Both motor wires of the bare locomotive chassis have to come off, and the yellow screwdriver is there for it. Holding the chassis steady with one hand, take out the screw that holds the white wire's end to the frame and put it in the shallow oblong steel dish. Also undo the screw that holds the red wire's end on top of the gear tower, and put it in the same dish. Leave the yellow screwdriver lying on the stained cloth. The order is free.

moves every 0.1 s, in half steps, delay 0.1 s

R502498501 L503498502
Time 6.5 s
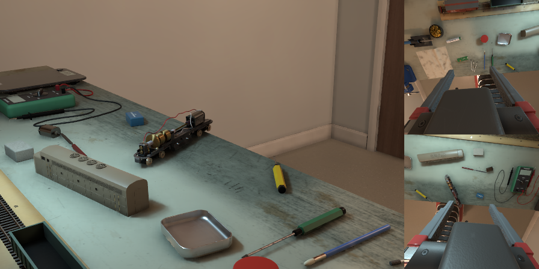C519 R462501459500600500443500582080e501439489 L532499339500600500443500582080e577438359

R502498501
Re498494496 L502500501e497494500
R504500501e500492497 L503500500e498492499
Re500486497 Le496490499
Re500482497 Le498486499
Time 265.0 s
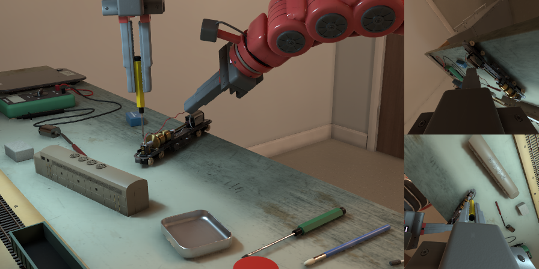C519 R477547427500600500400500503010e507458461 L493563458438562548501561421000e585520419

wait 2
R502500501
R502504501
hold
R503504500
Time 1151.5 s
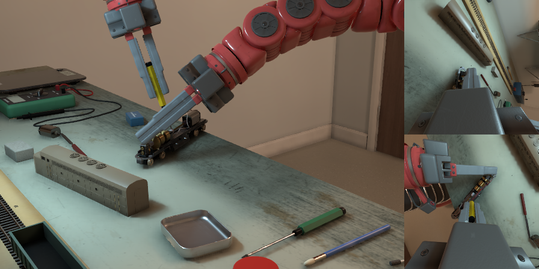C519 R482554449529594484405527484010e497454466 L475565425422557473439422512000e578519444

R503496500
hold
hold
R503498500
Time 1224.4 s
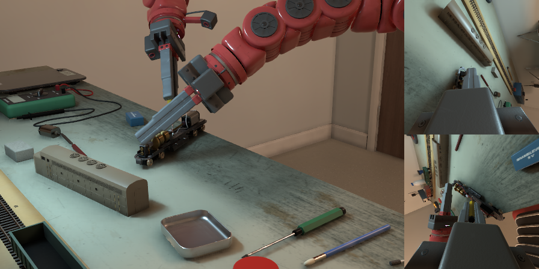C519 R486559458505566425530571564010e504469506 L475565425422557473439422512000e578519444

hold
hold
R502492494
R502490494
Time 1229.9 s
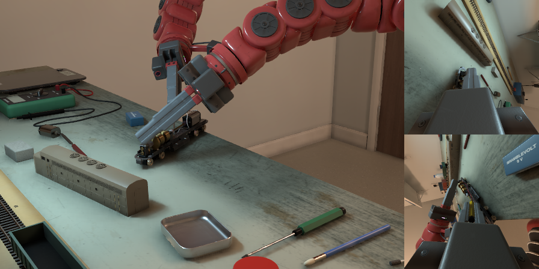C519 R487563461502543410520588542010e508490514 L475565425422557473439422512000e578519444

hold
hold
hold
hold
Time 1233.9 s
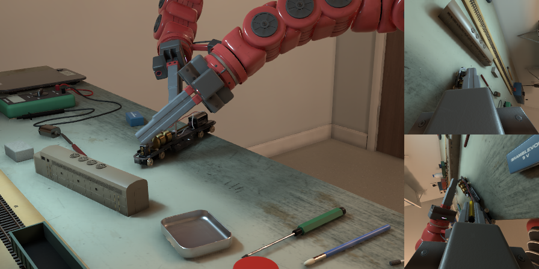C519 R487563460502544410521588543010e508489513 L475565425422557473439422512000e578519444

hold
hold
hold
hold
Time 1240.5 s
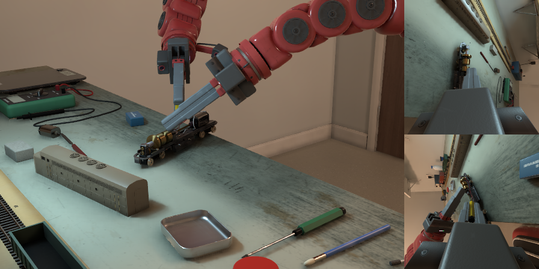C519 R489563460502546411499589546010e509487511 L484565440418556488443421523000e590522449

R480492497510464503500
R482492494510464503500
R482492491510466503500
R489494494506476502500
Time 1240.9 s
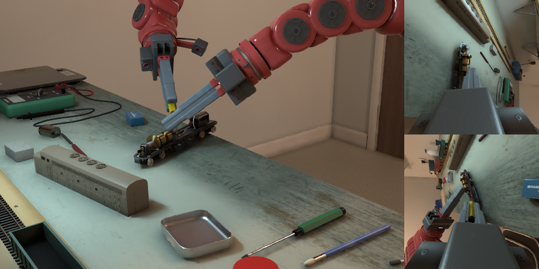C519 R485562460518551416488586549010e505490510 L484565440418556488442422523000e590522449

hold
R500496497
R500496497
hold
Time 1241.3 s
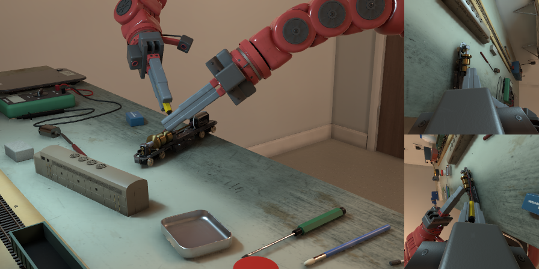C519 R484561459526553420483585550010e504494510 L484565440418556488442422523000e590522449

hold
R503500500
R504502498
hold
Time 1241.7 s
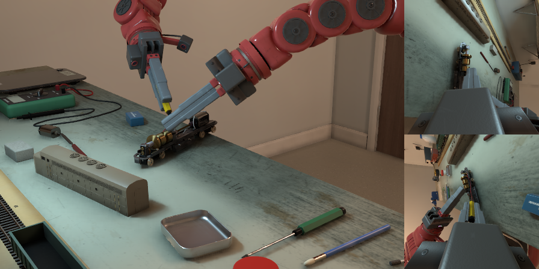C519 R484561459526553419483585550010e504494510 L484565440418556488443422523000e590522449

hold
R501498498
hold
hold
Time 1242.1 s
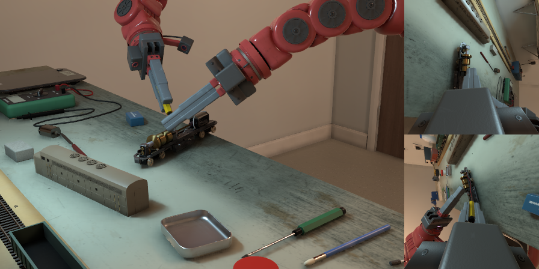C519 R484562459526553419483585550010e504494510 L484565440418556488442422523000e590522449

hold
hold
hold
R501500498
hold
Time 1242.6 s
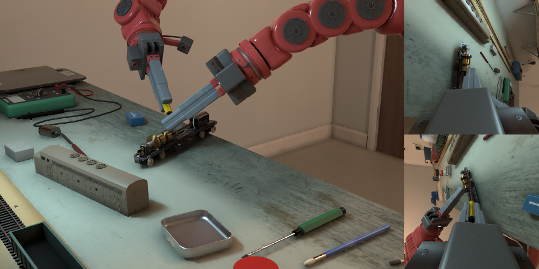C519 R484562459526553419483585550010e504494510 L484565440418556488442422523000e590522449

R503502500
hold
R503500500
hold
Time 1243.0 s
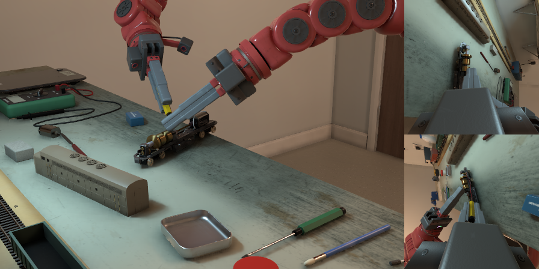C519 R484562459526553419483585550010e504494510 L484565440418556488442422523000e590522449

hold
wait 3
R502500497
hold
hold
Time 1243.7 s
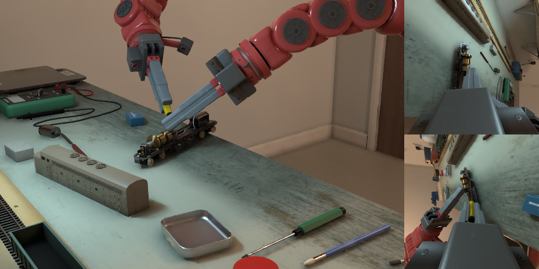C519 R484562459526553419483585550010e504495511 L484565440418556488442422523000e590522449

R502498497
hold
hold
hold
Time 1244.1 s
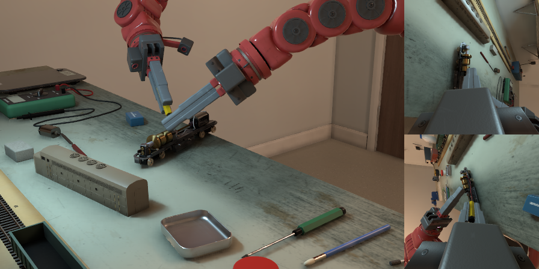C519 R484562458526553419483585550010e504495510 L484565440418556488442422523000e590522449

hold
hold
hold
R500500500
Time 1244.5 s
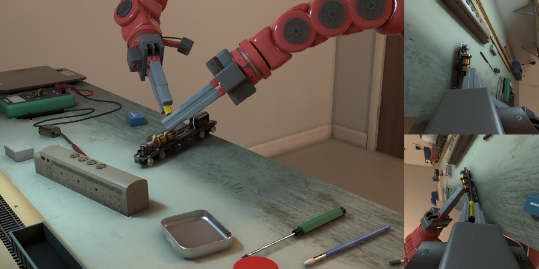C519 R484562458526553419483585550010e504494510 L484565440418556488442422523000e590522449

hold
hold
R501500498
hold
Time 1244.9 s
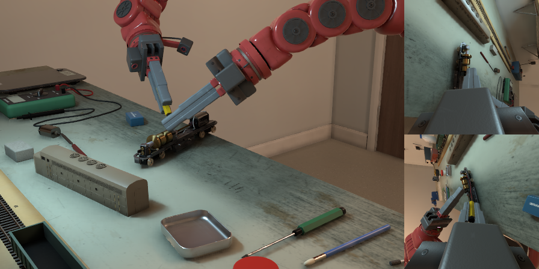C519 R484562458526553419483585550010e504495511 L484565440418556488442422523000e590522449

hold
hold
R502500497
hold
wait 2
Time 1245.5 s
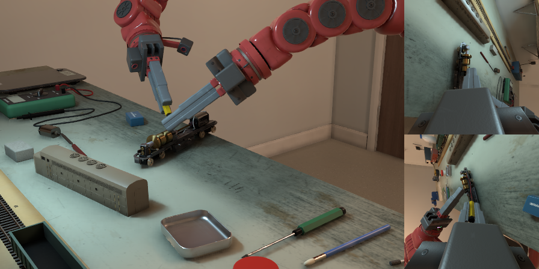C519 R484562458526553419483585550010e504495511 L484565440418556488442422523000e590522449

hold
hold
hold
hold
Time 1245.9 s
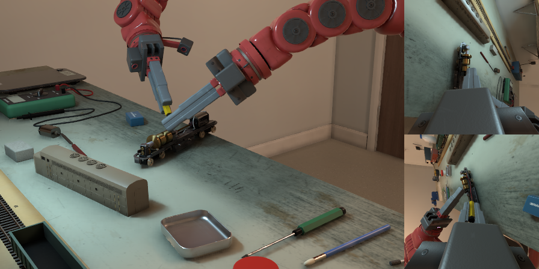C519 R484562458526553419483585550010e504495510 L484565440418556488442422523000e590522449

hold
hold
hold
R502498497
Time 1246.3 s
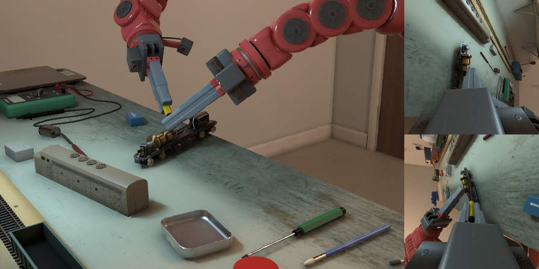C519 R484562458526553419483585550010e504495510 L484565440418556488442422523000e590522449

hold
hold
hold
hold
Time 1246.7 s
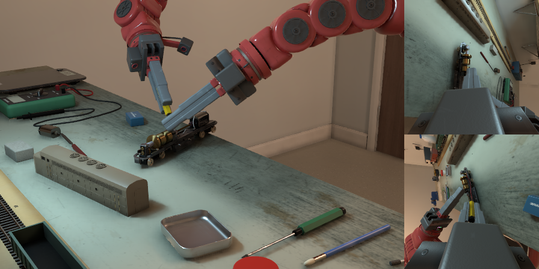C519 R484562458526553419483585550010e504494510 L484565440418556488442422523000e590522449

R502498497
R504496495
hold
hold
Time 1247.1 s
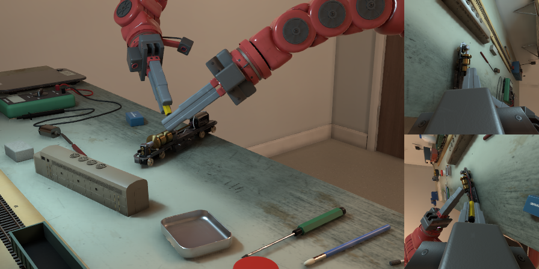C519 R484562458526553419483585550010e504494510 L484565440418556488442422523000e590522449

hold
hold
hold
hold
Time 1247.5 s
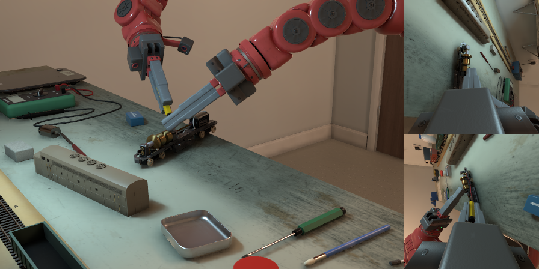C519 R484562458526553420483585550010e504494509 L484565440418556488442422523000e590522449

R502494494
hold
hold
hold
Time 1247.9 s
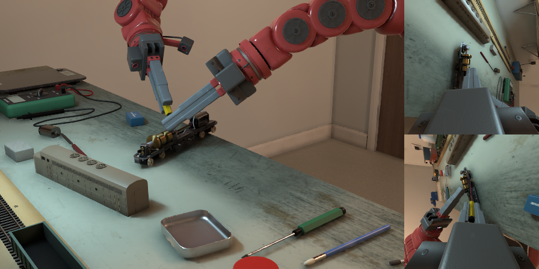C519 R484562458526554420483584551010e504493509 L484565440418556488442422523000e590522449

R503494492
R503492492
hold
hold
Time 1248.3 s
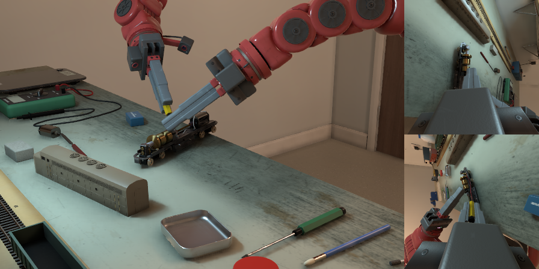C519 R484562458526554420483584551010e504493508 L484565440418556488442422523000e590522449

hold
R503492492
hold
hold
hold
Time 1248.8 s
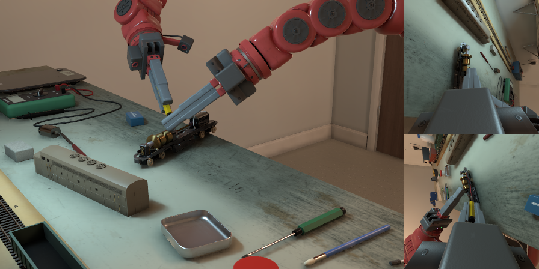C519 R484562458526554420482584552010e504492508 L484565440418557488442422523000e590522449

R503492492
hold
hold
hold
